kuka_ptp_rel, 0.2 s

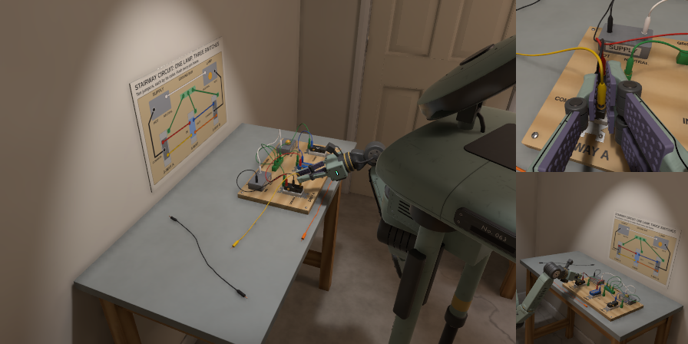R joints 74 32 -41 135 -98 93 -18, 654 -45 85, 63 65 -43, 72 -70 0, 7. Torso joints 618. Base. Camera -180 715 823, 69 -48 -54, -58 -81 -2

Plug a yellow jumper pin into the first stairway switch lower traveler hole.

PTP_REL {A1 0.36, A2 -0.91, A3 -0.33, A4 -0.02, A5 -0.39, A6 0.21, A7 -0.84}
GRIP(0.0)
